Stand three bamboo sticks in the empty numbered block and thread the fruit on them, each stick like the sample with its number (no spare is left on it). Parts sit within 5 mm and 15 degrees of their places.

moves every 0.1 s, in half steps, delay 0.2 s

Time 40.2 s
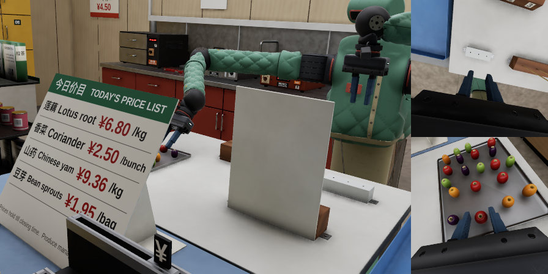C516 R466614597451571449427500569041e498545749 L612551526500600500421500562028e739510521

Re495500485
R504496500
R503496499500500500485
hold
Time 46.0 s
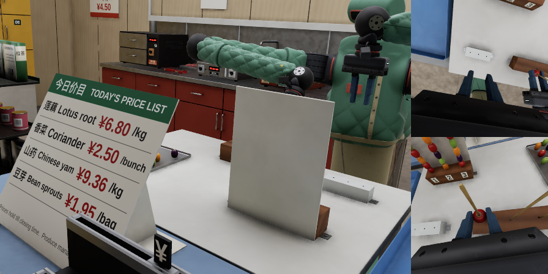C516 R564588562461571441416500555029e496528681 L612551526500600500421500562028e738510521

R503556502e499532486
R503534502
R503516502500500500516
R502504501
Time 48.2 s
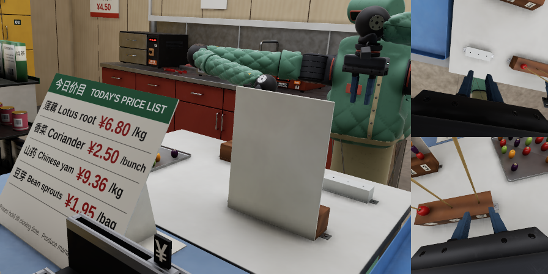C516 R535596600458571443419500559041e495540736 L612551526500600500421500562028e738510521

R394504506499506502500
R393506492499506502500
R390506481500506500500
R395506472502506501500
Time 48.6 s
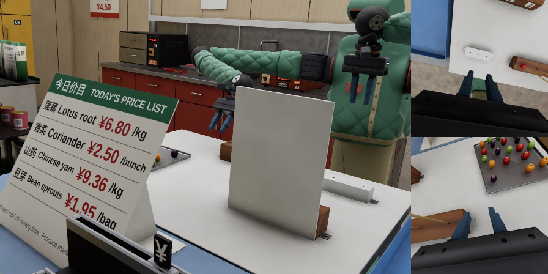C516 R508599603456571445422500563041e499543754 L612551526500600500421500562028e738510521

R396506468501506503500
R399506463499504502500
R399506458499504502500e487490448
R401508455500504500500e484486441
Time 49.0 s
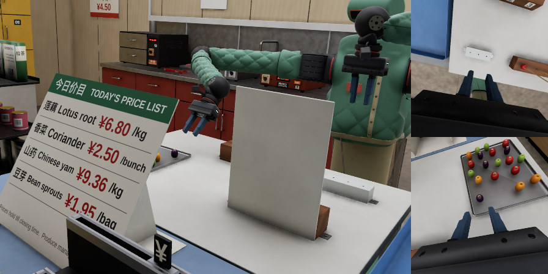C516 R484601596453571447425500566041e498543750 L612551526500600500421500562028e738510521

R402506453500504500500e483488434
R411508458499504502500e485494435
R420506462499504502500e487494436
R436506471e490496447
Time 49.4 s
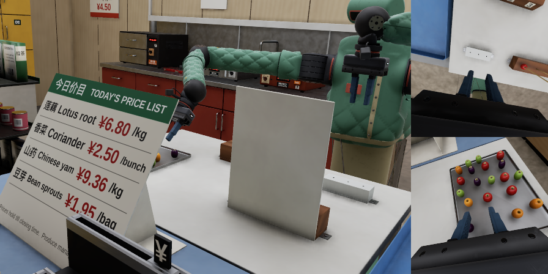C516 R462604586452571449427500568041e495541740 L612551526500600500421500562028e739510521

R456506481e492498458
R477504488
R491502495
R498500499
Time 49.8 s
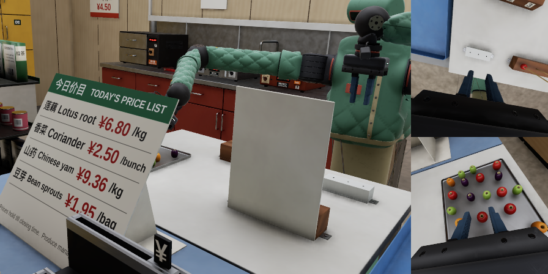C516 R451606581452571449427500569041e494540733 L612551527500600500421500562028e739510521

hold
R503498499
hold
hold
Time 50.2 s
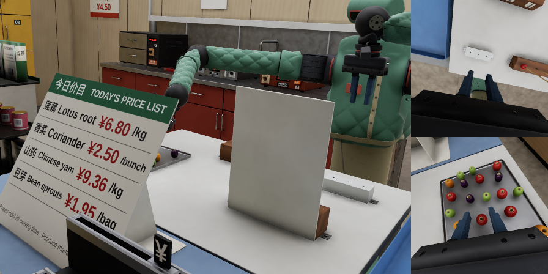C516 R450607581451571449427500569041e494540732 L612551526500600500421500562028e739510521

hold
R503514502
R506532501
R504536500
R503532499
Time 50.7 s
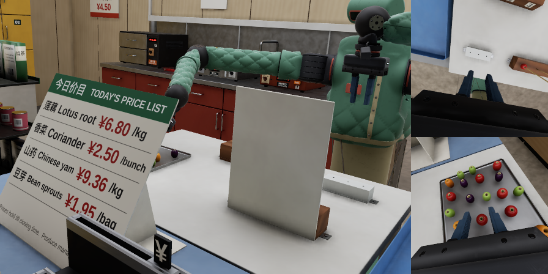C516 R450610581451571449427500569041e494541732 L612551526500600500421500562028e739510521

R502522501
R503510502
hold
hold
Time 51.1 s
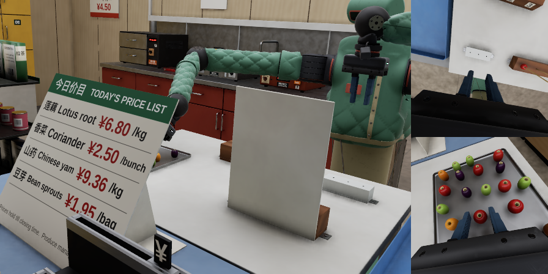C516 R450617581451571449427500569041e494543731 L612551526500600500421500562028e739510521

R502496501500500500485
hold
hold
hold
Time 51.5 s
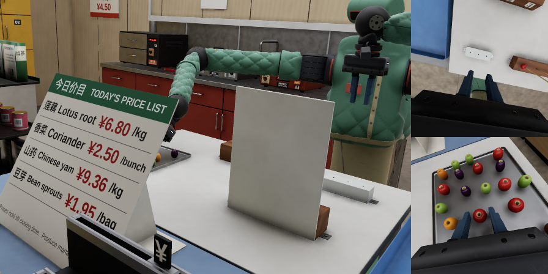C516 R450617581451571449427500569030e494543731 L612551526500600500421500562028e739510521

hold
R504496500500500500496
hold
hold
hold
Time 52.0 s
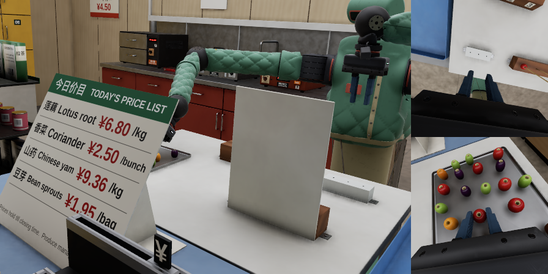C516 R450617581451571449427500569029e494543731 L612551526500600500421500562028e739510521

R502474501
R504450500
R520426498
R536410494499498502500e500476496
R556410489500496500500
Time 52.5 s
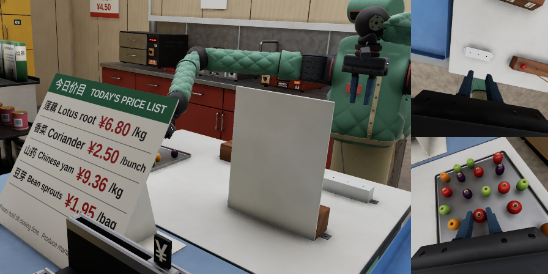C516 R451611581451571449427500569029e494541732 L612551526500600500421500562028e739510521

R569420483500494500500
R578424479500494500500
R580428480500496500500
R580432480500496500500
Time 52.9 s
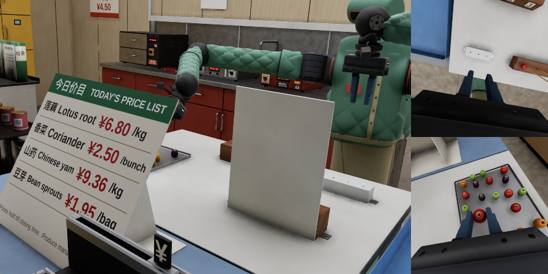C516 R462594578453571447425500567029e494538733 L613551526500600500421500562028e739510521

R582430479500494500500e497474466
R586432481e497472466
R586434484500496500500e498472464
R591438484500496500500
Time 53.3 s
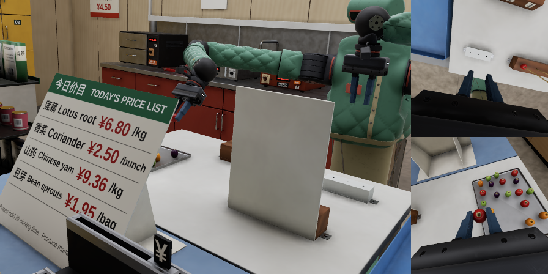C516 R479579574455570445423500564029e494533730 L612551526500600500421500562028e739510521

R591440484500496500500
R593444485500496500500
R593448488501496498500
R598450491500496500500
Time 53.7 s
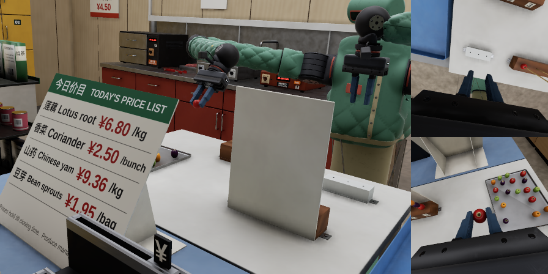C516 R498566570456570444421500562029e494528724 L612551526500600500421500562028e739510521

R600456492500496500500e503466448
R599462494500496500500e505466445
R602466498500496500500e506470443
R607470501500496500500e506470443
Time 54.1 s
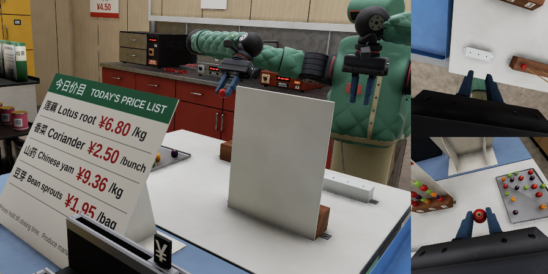C516 R522555568458570443419500559029e495520714 L612551526500600500421500562028e738510521

R606478502501496498500e507472441
R605486507e509474438
R606492510500496500500e513472435
R599500510
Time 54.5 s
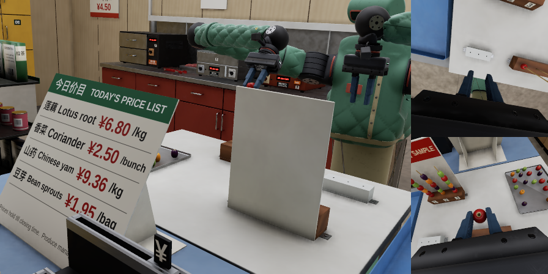C516 R545550568460571442418500557029e496513703 L612551526500600500421500562028e738510521

R587506510
R569508509500498500500
R550506506
R532502505
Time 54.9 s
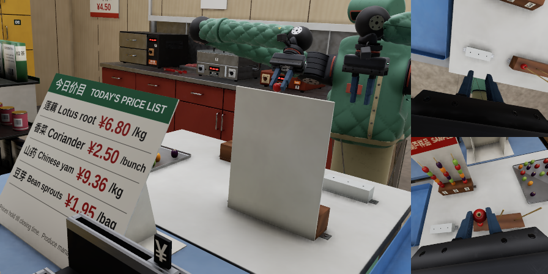C516 R565551570461570441417500555029e499508692 L612551526500600500421500562028e738510521

R517498503
R508496502
R506496501
hold
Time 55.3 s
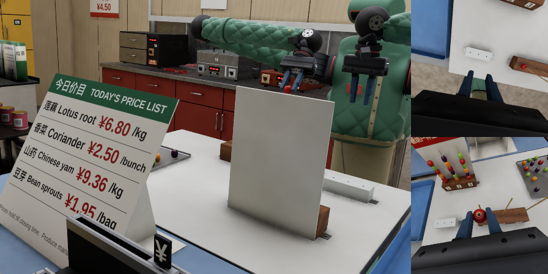C516 R570552571461570441416500555029e499507689 L612551526500600500421500562028e738510521

hold
hold
R491498483
R482498468
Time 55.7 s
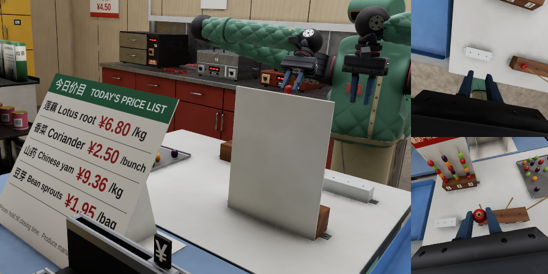C516 R570552571461570441416500555029e500507688 L612551526500600500421500562028e738510521

R479500464
R482502471
R491504483
R499506495e501504491
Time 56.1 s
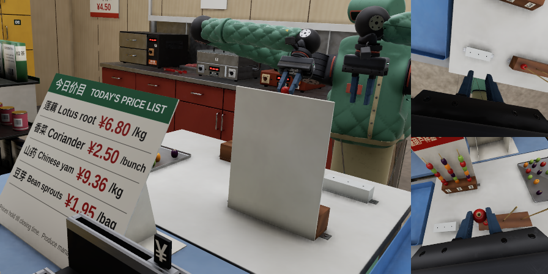C516 R566552564461571441416500555029e500508687 L612551526500600500421500562028e738510521

R502512501
R503518502
R503532502
R503544499
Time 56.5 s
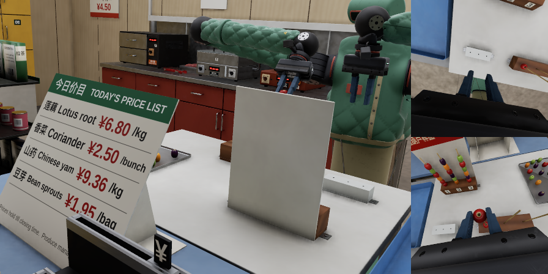C516 R565556563461570441416500555029e499509686 L612551527500600500421500562028e738510521

R503562499
R502576501e495538481
R502584501e496538479
R502580501
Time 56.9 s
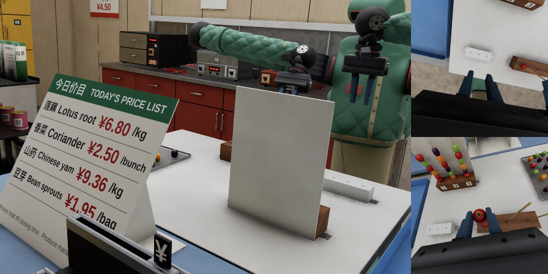C516 R565570563461571441417500555029e498516684 L612551526500600500421500562028e738510521

R502580501
R502580501
R503564499
R504546500
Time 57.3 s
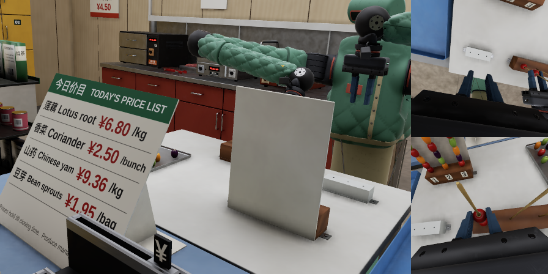C516 R564589562461570441416500555029e497525681 L612551526500600500421500562028e738510521

R503528502
R503514502500500500516
R502502501
hold
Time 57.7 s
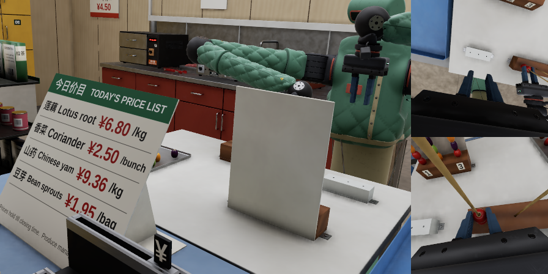C516 R564596562461570441416500555029e497529679 L612551526500600500421500562028e738510521

hold
hold
hold
R513486517
R522478537e497488510
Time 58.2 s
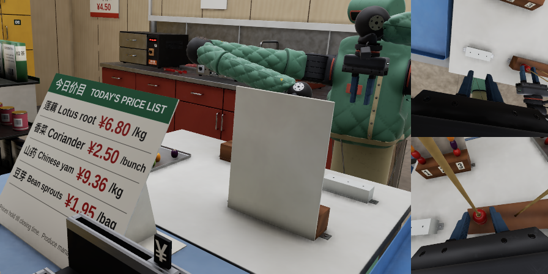C516 R564597562461570441416500555045e497529679 L612551526500600500421500562028e738510521

R509476559
R486482573
R457492579
R435500578502502501492
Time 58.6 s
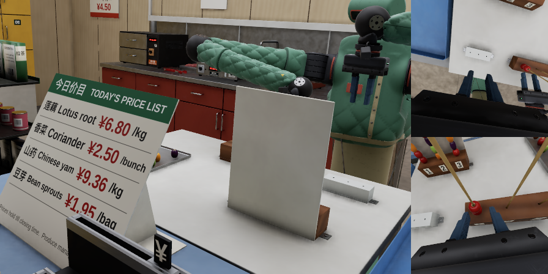C516 R565593574461570441416500555045e495528690 L613551526500600500422500562028e738510521

R424504573
R423504570
R420502568500502500500e508526635
R416500562e516522626
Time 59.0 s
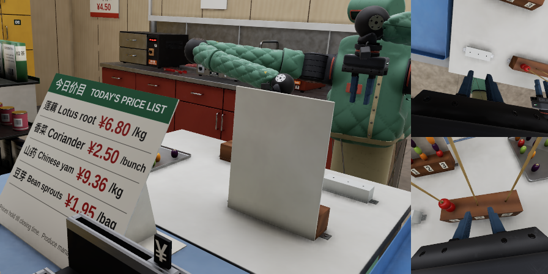C516 R551593589460571441417500555037e493532711 L612551527500600500421500562028e738510521

R413498553500502500500
R407498542500504500500
R399498526500504500500 L503500499
R398494502500504500500
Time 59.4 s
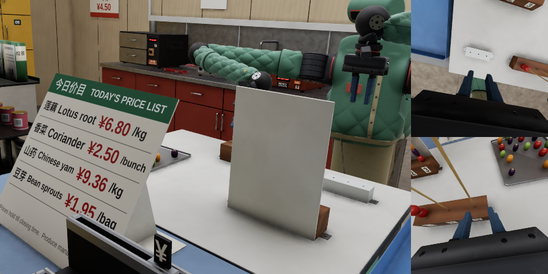C516 R528594603459571442418500557037e497540748 L613551527500600500421500562028e738510521

R403496479500504500500
R405500460500504500500
R412502448499504502500
R416504443e485482440
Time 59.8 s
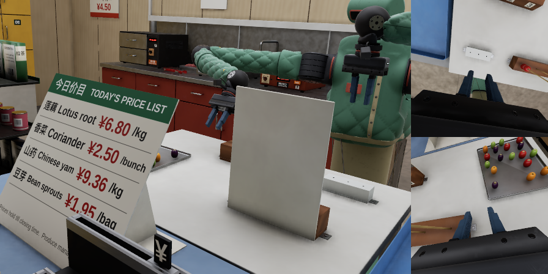C516 R506594599458571443420500559037e499541752 L612551526500600500421500562028e738510521

R417508441500502500500
R419510440500504500500
R418516442
R417520444499502502500
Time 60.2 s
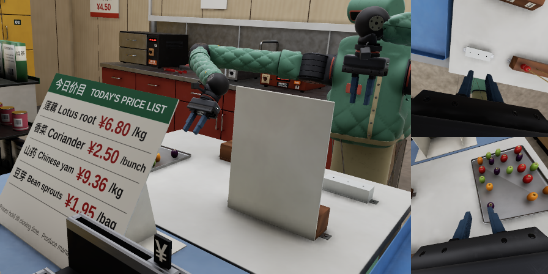C516 R488597587458571444421500561037e496539744 L612551526500600500421500562028e738511521

R423522449
R434522458e491490437
R448518469499502502500e493494442
R465512481
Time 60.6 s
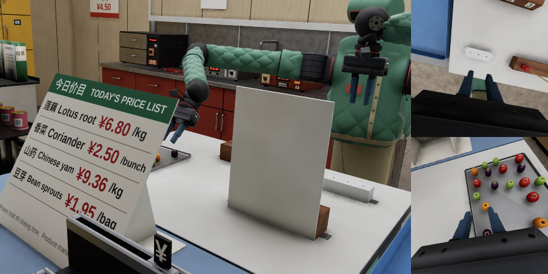C516 R468603574457571445421500562037e494537729 L612551526500600500421500562028e738511521

R482510491
R492506498
R498502499
hold
